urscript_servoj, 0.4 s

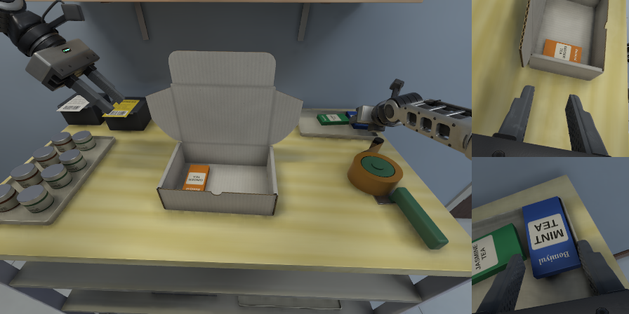R joints 80 35 -98 35 81 -27 -159, 736 -431 33, 75 -14 -64, -19 -98 -1, 58. L joints 99 48 -87 60 128 -94 -77, 532 260 206, -6 -61 -79, -100 8 1, 36. Torso joints 308. Base. Head 0 41. Camera 124 0 409, 75 0 -66, 0 -100 0
servoj([1.3965, 0.6164, -1.7018, 0.6040, 1.4061, -0.4703, -2.7781]) # right
rq_move(120) # right
servoj([1.7232, 0.8291, -1.5225, 1.0409, 2.2375, -1.6459, -1.3365]) # left
rq_move(172) # left
set_torso([0.308])
set_base([0.000, 0.000, 0.0000])
set_head([-0.0009, 0.7208])

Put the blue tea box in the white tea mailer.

servoj([1.4212, 0.6097, -1.7671, 0.6737, 1.2473, -0.4832, -2.5272]) # right
set_base([0.000, 0.000, 0.0001])
